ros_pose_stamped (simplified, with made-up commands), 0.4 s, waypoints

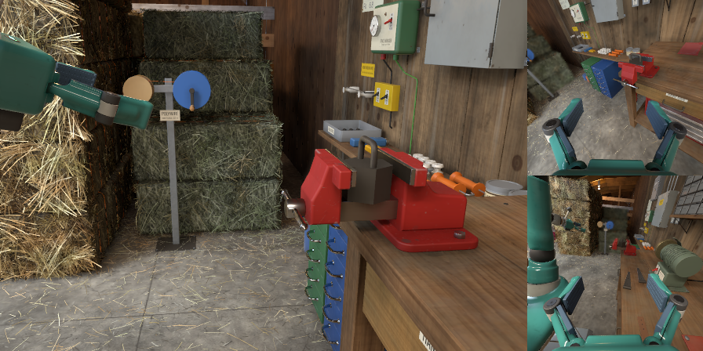R 444 -109 1146, -4 100 -7, 99 5 13, 96. L 154 531 1116, 69 66 -29, 62 -75 -22, 96. Camera 240 64 1167, 13 95 -28, 99 -13 1
right_pose: {position: {x: 0.4440, y: -0.1087, z: 1.1464}, orientation: {x: -0.471, y: -0.559, z: -0.502, w: 0.462}}
right_gripper: {position: 0.0960}
left_pose: {position: {x: 0.1535, y: 0.5314, z: 1.1158}, orientation: {x: -0.775, y: -0.211, z: -0.523, w: 0.284}}
left_gripper: {position: 0.0960}

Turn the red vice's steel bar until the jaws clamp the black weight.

right_pose: {position: {x: 0.4444, y: -0.1087, z: 1.1462}, orientation: {x: -0.471, y: -0.559, z: -0.502, w: 0.462}}
left_pose: {position: {x: 0.1696, y: 0.5445, z: 1.1057}, orientation: {x: -0.786, y: -0.196, z: -0.524, w: 0.262}}
left_gripper: {position: 0.0560}
